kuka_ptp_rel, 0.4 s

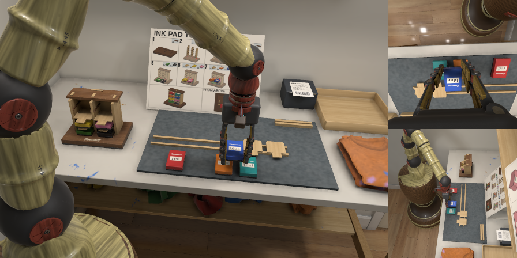R joints 27 4 24 102 0 49 -47, 478 -233 83, 1 -1 -100, -34 94 -1, 49. Torso joints 68. Base. Camera -203 -417 662, 74 34 -58, 43 -90 3

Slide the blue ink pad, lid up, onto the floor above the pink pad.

PTP_REL {A1 -8.86, A2 -8.29, A3 1.07, A4 8.43, A5 -0.05, A6 -1.22, A7 8.88}
GRIP(38.8)
